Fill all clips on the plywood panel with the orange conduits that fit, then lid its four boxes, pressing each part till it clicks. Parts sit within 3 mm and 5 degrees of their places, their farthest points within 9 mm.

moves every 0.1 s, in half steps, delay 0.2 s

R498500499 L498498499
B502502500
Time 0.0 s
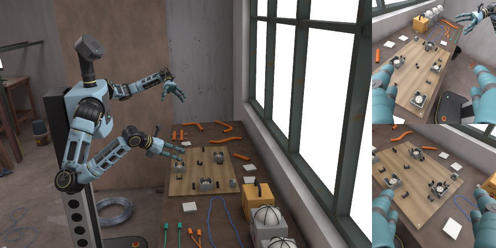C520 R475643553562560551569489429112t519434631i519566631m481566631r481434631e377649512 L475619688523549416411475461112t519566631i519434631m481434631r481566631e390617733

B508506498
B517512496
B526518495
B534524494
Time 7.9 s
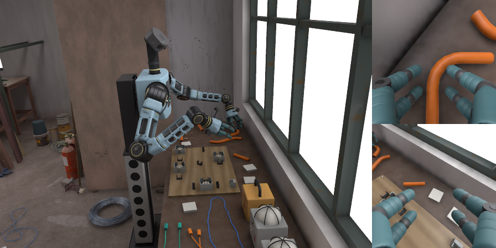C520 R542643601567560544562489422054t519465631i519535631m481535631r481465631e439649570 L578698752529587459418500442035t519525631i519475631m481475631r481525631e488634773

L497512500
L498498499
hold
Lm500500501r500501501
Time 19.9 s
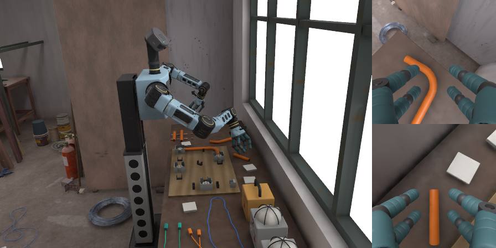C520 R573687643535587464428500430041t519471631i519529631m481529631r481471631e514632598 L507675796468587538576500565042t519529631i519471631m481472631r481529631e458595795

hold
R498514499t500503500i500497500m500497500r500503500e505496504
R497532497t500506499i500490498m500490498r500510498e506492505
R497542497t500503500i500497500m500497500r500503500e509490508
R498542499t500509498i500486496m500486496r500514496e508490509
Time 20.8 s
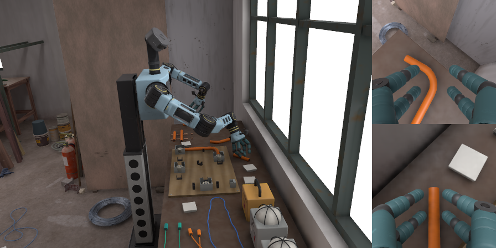C520 R573696643535587464428500431026t519477630i519520630m481520630r481480630e515630599 L508675795468587538576500565042t519529631i519471631m481472631r481529631e459595795

R497502497i500502500m500502500r500498500
hold
hold
Rm500492500r500508500
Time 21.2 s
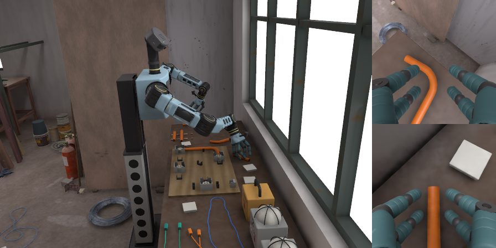C520 R573698643535587464428500431035t519475631i519525631m481525631r481475631e516630599 L507675795468587538576500565042t519529631i519471631m481472631r481529631e459595795

Rm500486497r500514497
Rm500485496r500515496
Rm500485495r500515495
Rm500486494r500514494
Rm500486494r500514494
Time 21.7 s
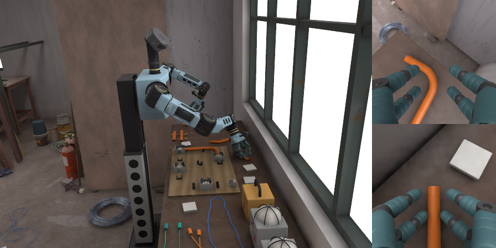C520 R573698643535587464428500430035t519474631i519525631m481515629r481485630e516630599 L508675795468587538576500565042t519529631i519471631m481472631r481529631e459595795

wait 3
R498476499e510484498
R498452496e517468488
R493424484500496500500e516458464
R482412465500492500500e509456441
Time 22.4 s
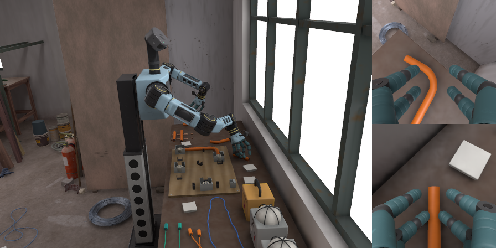C520 R573695643535587464428500430035t519474631i519525631m481514629r481486629e517628598 L508675795468587538576500565042t519529631i519471631m481472631r481529631e459595795

R468418438500482500500e493462407
R457436414500474500500
R448462396499468502500
R444482388499464502500
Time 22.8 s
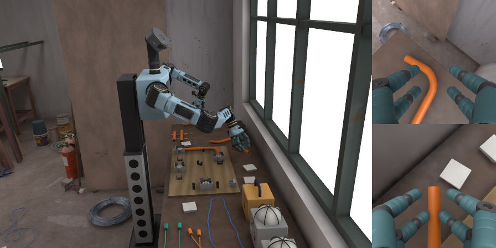C520 R569681635538587468435501424035t519474631i519525631m481514629r481486629e516621583 L508675795467587538576500565042t519529631i519471631m481472631r481529631e459596795

R442494384499464502500
R442498384499464502500
R442500384499464502500
R442500384499464502500
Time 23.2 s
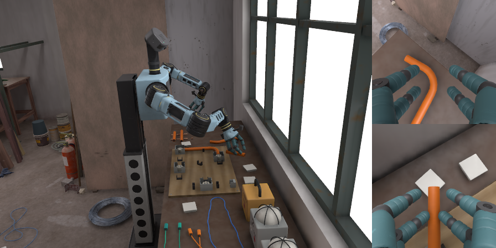C520 R559679616544587477453500412035t519474631i519525631m481514629r481486629e503615561 L507675795467587538576500565042t519529631i519471631m481472631r481529631e459596795

R442500384500464500500
R442500384500464500500
R441500385500464500500
R443502387499464502500
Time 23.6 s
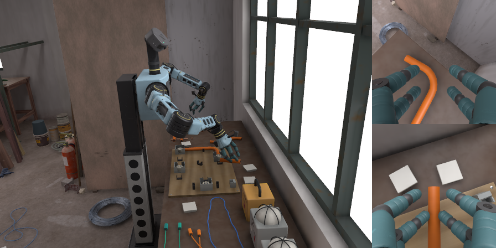C520 R550679596548587487473500404035t519474631i519526631m481514629r481486629e481606544 L507675795468587538576500565042t519529631i519471631m481472631r481529631e459596795

R446506392499466502500
R451514401500468500500
R464524427500476500500
R478530454500486500500
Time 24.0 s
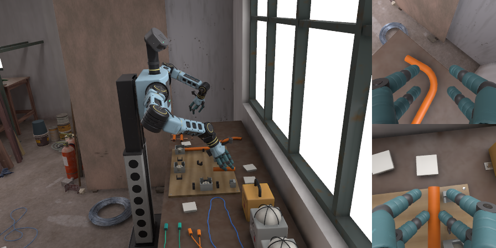C520 R540680578550587497494500400035t519474631i519526631m481514629r481486629e459595539 L507675795468587538576500565042t519529631i519471631m481472631r481529631e459596795

R489524478
hold
hold
R497500500
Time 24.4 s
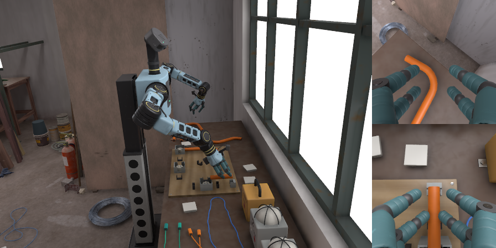C520 R538684572550587500501500400035t519474631i519526631m481514629r481486629e455594540 L508675795468587538576500565042t519529631i519471631m481472631r481529631e459596795

hold
hold
R499510502502498501500
R499520502
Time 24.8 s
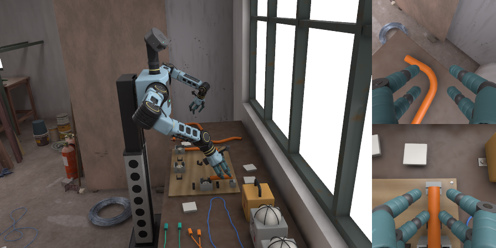C520 R537684572550587500500500400035t519474631i519526631m481514629r481486629e455594540 L507675795468587538576500565042t519529631i519471631m481472631r481529631e459596795

R497528500
R497530500
R497530500
R497528500
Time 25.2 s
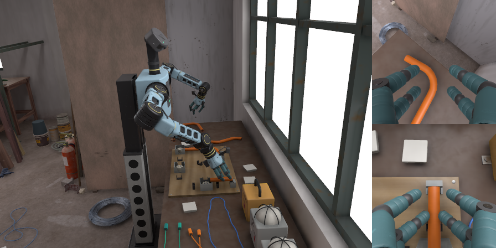C520 R537689572549587501501500400035t519474631i519526631m481514629r481486629e458595539 L508675795468587538576500565042t519529631i519471631m481472631r481529631e459596795

R497524500
R498520499499500502500
R498520499
R498520499
